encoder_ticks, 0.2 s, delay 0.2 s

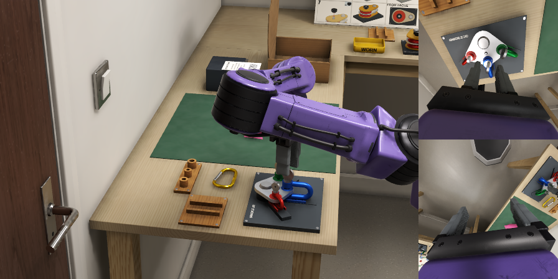R joints 150 37 73 110 101 117 -151, 346 -99 352, 0 0 -100, 0 100 0, 94. L joints 129 61 48 123 -51 -90 -70, 421 244 96, 0 0 -100, 49 -87 0, 35. Torso joints 761. Camera -700 1032 839, 79 -42 -45, -47 -88 0
3755,2470,2874,3300,3200,3380,325,94,3520,2744,2598,3451,1464,1023,1247,35,761

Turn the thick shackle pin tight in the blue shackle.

3753,2469,2873,3298,3200,3379,325,94,3633,2746,2634,3471,1628,901,1309,90,761
